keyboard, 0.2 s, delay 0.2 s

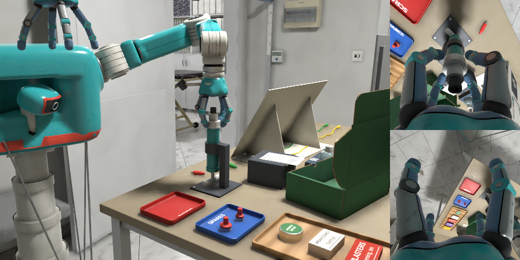R -281 0 769, 0 100 0, 84 0 54, 126, tips 0 -73 123, 72 0 123, 0 72 123, -72 0 123. L 51 214 996, 0 100 1, -79 0 61, 49, tips 0 31 123, 31 0 123, 0 -31 123, -31 0 123. Camera 410, 0 23 97, 100 0 0

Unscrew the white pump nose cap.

L> d1 r1 s1 e9 x1
